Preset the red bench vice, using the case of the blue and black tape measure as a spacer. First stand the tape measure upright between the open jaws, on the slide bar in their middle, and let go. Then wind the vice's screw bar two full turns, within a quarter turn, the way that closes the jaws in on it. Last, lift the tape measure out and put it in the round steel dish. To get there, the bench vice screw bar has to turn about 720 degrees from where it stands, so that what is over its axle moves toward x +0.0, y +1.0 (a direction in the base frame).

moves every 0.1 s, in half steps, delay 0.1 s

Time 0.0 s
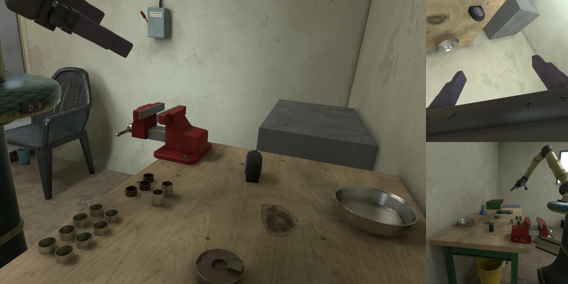C519 R464500364564540565444467576110e395419369

hold
R509506509491498495500
R524514523478492489500
R538522538467486485500
R549530548458482482500
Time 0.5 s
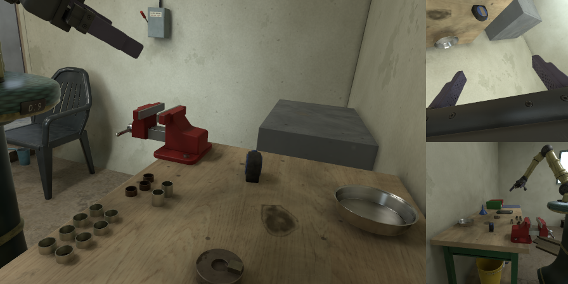C519 R468502367564544563439479576110e396419370

R551532549453480478500
R550532546452478480500
R548530545452478480500
R548528545451476482500
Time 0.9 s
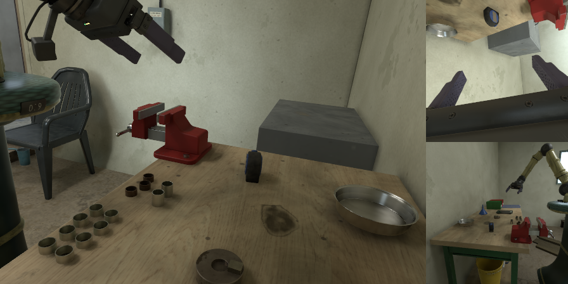C519 R478508377562554557428511568110e400418376

R546528545453474484500
R547528543453472484500
R547528543454470485500
R545528542456470487500
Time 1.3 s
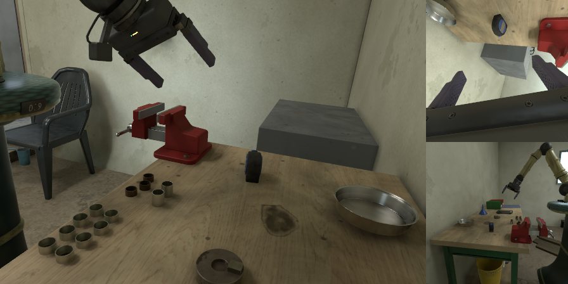C519 R490516388559566546420545539110e406419381

R545528542456468487500
R547528543455468489500
R548532545456468492500
R553534551458466492500
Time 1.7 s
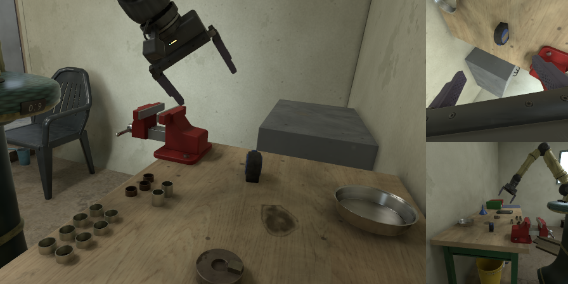C519 R499521396556574537419558505110e413421385

R553536551458464492500
R552538547458462494500
R547538541459462497500
R544540540458462499500
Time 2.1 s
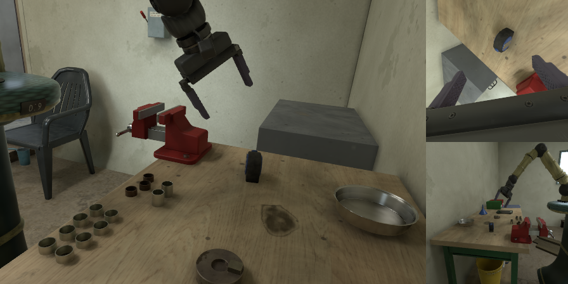C519 R510530407551582527426557464110e425427394

R539540534460460499500
R536540531462460500500
R532542525461458502500
R528544522463458504500
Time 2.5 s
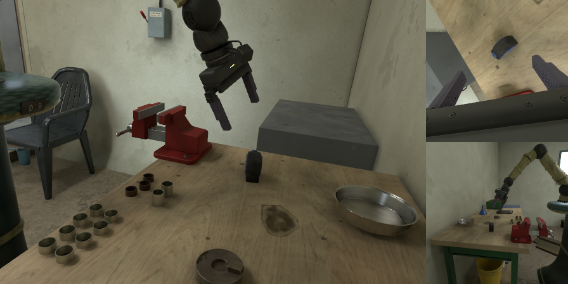C519 R520540416544589514447538424110e436434410

R524546516464458507500
R520546511464456507500
R515544507468460508500
R509540503472464508500
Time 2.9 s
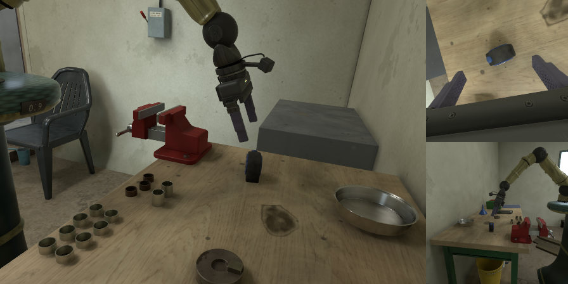C519 R526550419537593502475512404110e444444423

R506528500482476504500
R501510498493490502500
R498500499
hold
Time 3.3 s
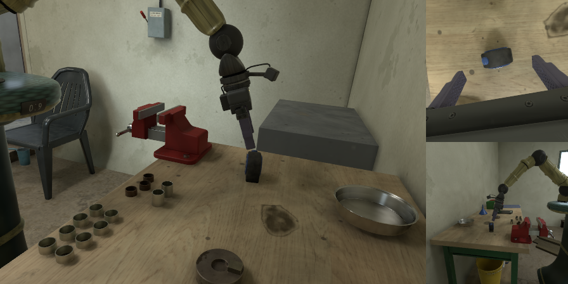C519 R527555419534594496490500401110e447450428

R500500500500502500490
R504514501
R506538502500500500492
R512558502
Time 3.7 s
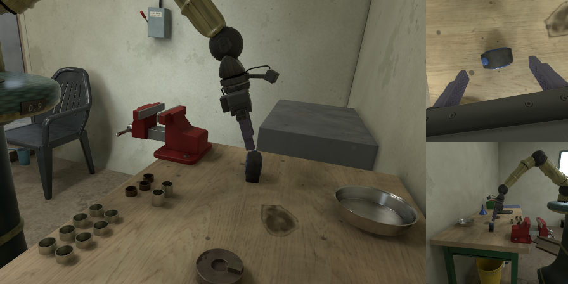C519 R527557419534594496489500401094e448451428

R516568501
R519562500
R515546499
R509526499
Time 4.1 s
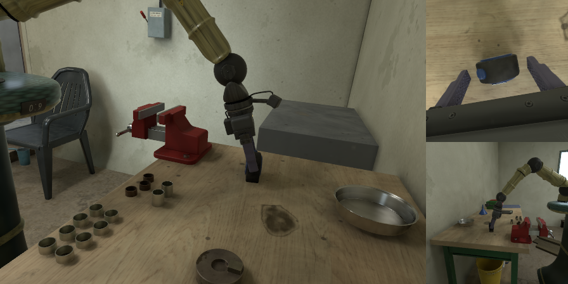C519 R531571419533594496489500401094e454462427

R503510499
hold
R498498499500500500460
R500498500500500500460
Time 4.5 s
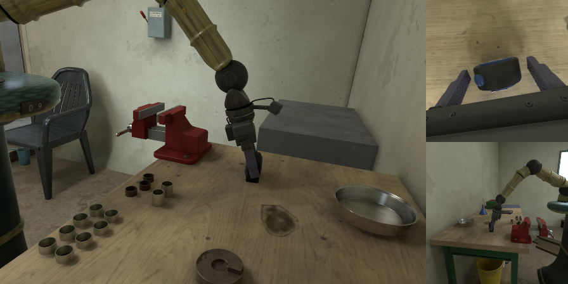C519 R532574419534594496489500401094e455465427

R500498500500500500460
R500500500500500500460
R500500500500500500490
R500500500500500500490
R500500500500500500490
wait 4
R499476502
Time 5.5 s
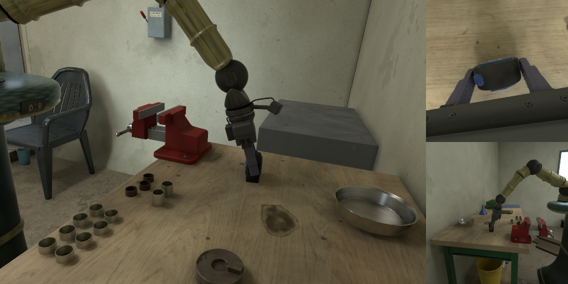C519 R532573419534594496489500401071e455465427

R497450503
R487424506500504500500
R477408513500506500500
R468402521500506500500
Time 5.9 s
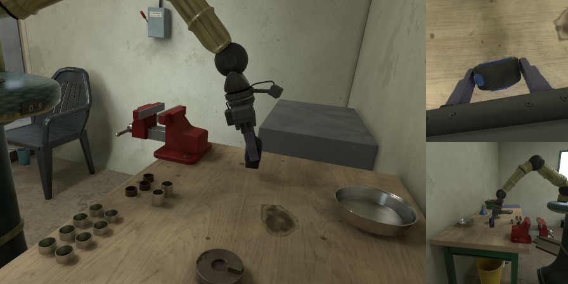C519 R530562420533594496487500401071e452458428

R460406527500506500500
R449416532500508500500e438436541
R439426539500508500500
R430440546500508500500
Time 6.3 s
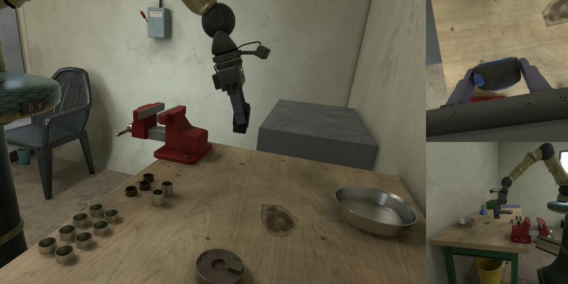C519 R520542427533594494482500402071e439443435

R422452550500508500500
R417468553500508500500
R416480556497508501500
R413488558497506501500
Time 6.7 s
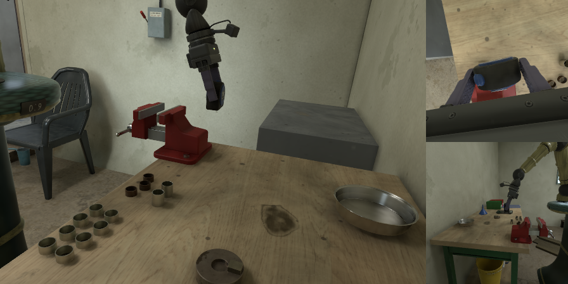C519 R505534436533594493477501403071e423431443

R413494558500506500500
R412498557500506500500
R414500556500506500500
R419506553500506500500
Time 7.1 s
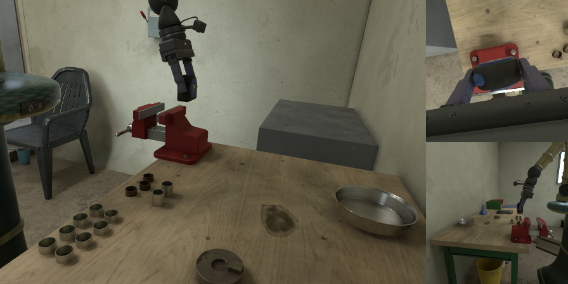C519 R483533450532594490471500404071e408426452

R425514549500506500500
R444516536
R463514523500502500500
R482506511
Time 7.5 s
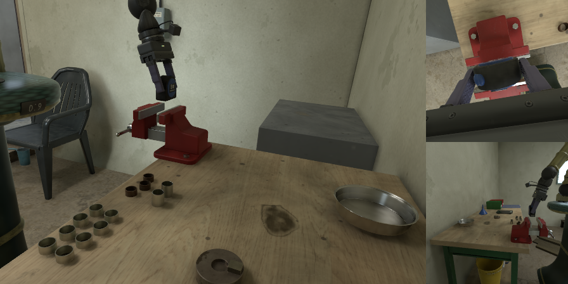C519 R469536460532594489468500405071e396425460

hold
R500498500
hold
R500502500
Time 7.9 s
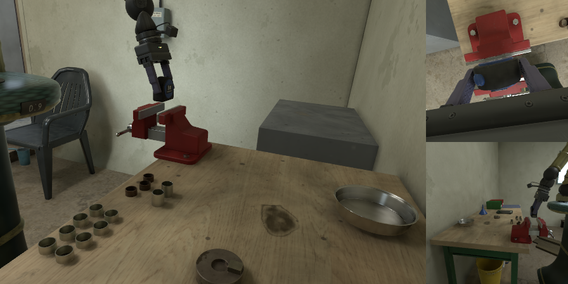C519 R467536461532594489468500405071e394425461

R493518502
R488538504
R492556504
R497564501
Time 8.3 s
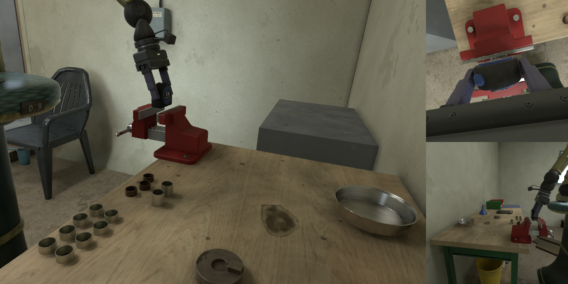C519 R466543461532594489468500405071e396427463

R498562499
R498552499
R498538499
R498526499
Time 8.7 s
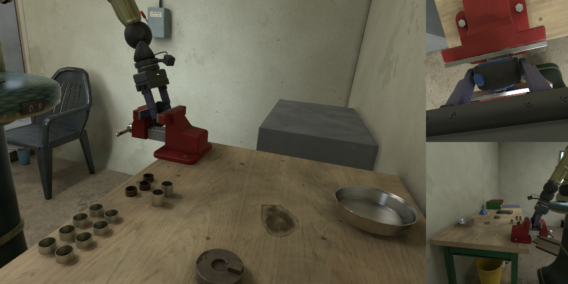C519 R466556461532594489467500405071e405434467

R498512499
R498502499
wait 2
R500498500
hold
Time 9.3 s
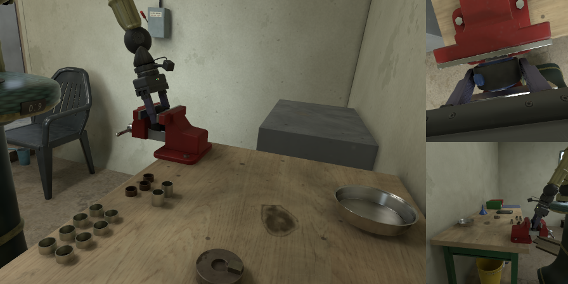C519 R466558461532594489468500405071e407436468

hold
hold
R500500500500500500521
hold
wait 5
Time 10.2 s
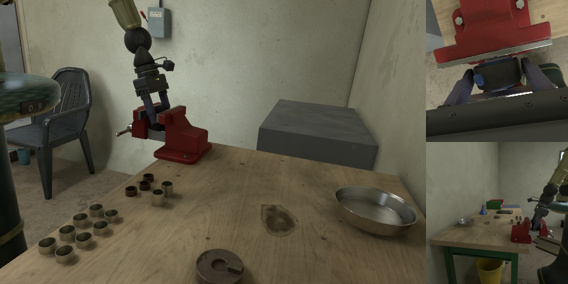C519 R466558461532594489468500405076e407436468

hold
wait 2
R500478500
R500454500
R500434500492496497500
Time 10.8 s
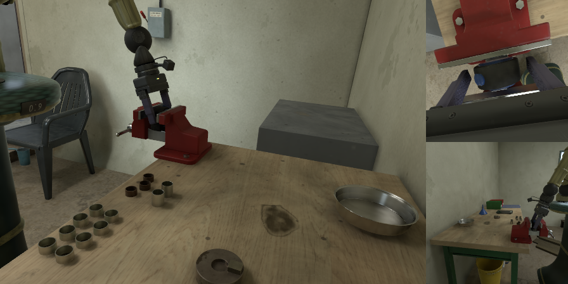C519 R466557461532594489468500405092e406435467

R500422500484492492494
R491432509476488490500
R482448515474486489500
R486472510484490492500e449504521
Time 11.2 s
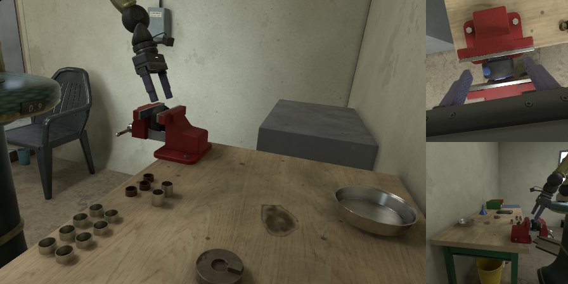C519 R466543461536592483472494404086e390431471

R495492503e494492494
Re515488482
Re518486478
Re518486478
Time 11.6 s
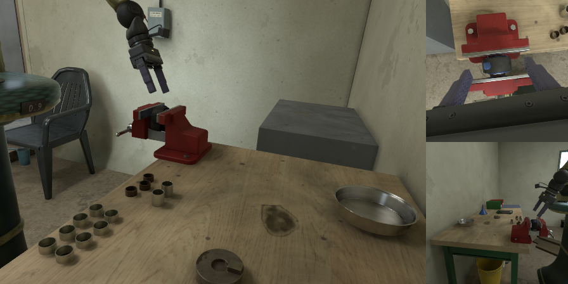C519 R463538463541588477477485404086e385430471

Re518488478
Re518488477
R500500500e521488475
Re521488473
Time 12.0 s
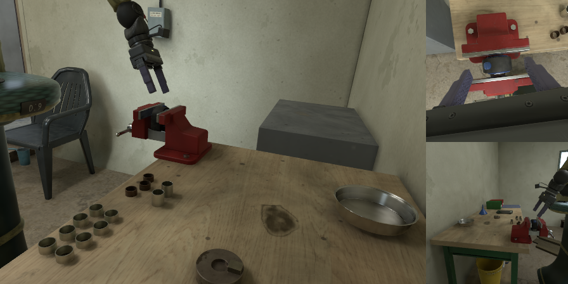C519 R463538463541588477477485404086e389427467

Re521490473
Re523490474
Re524490472
R494500504498500499487e517494480
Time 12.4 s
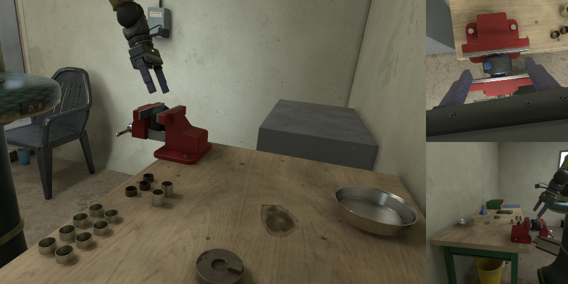C519 R463538463541588476477485404086e394425461

R477494520487494494500e484502511
R460490537477486488476e456508536
R448492548471484486500e446516548
R449496546471484486488
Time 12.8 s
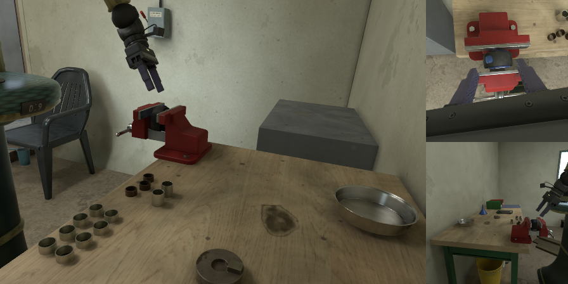C519 R460537466545585472480480404063e391425462

R457504541473484487500e456528551
R463510536473484487487e474532546
R468518532471484486500e487538546
R475526525471484486486e492546550
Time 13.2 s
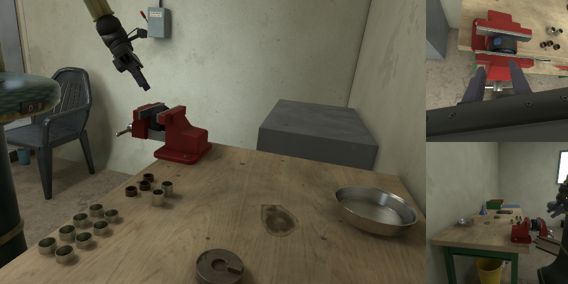C519 R450537476557572461488461409038e382431473

R483538520472486489500e501554553
R489548513472486489488e513562555
R498558506473484487500e523574556
R506562502475484487494e516580554
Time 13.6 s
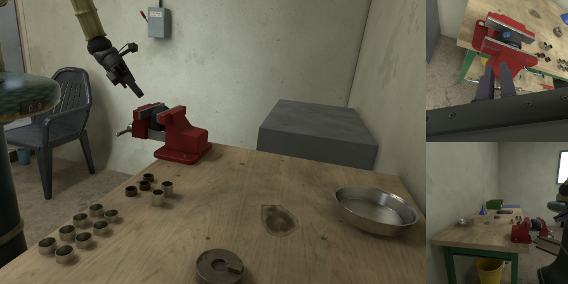C519 R444546481570554454494440420006e382442485

R507554498480490491500
R503538499487494494500
R501516498495496496500
hold
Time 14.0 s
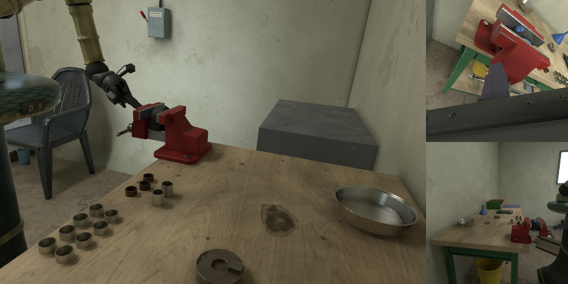C519 R446557482578541453495429430000e384458495

R500500500
hold
R502504501
R509518505
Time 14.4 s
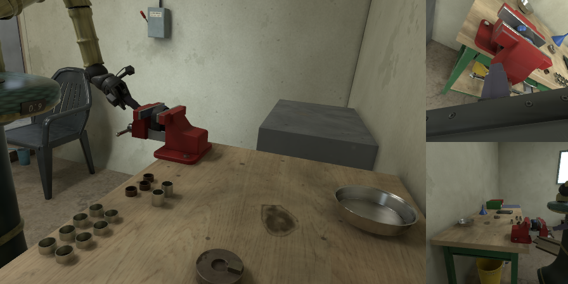C519 R446558482578541453495429430000e384459495

R518534510
R516546514
R511554512
R504566501
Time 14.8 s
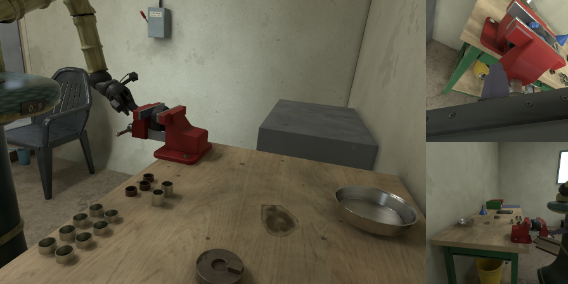C519 R449564484578541453495429430000e386465498

R499578491
R490584472
R480578447
R473560430e496548511
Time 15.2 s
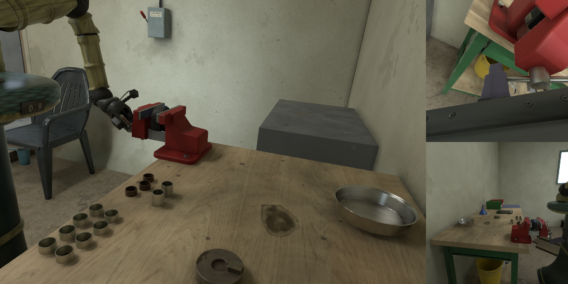C519 R449577482578540452494428431000e386480503

R466532411e516524501
R464496404e511496497
R465466408
R471438423e506444487
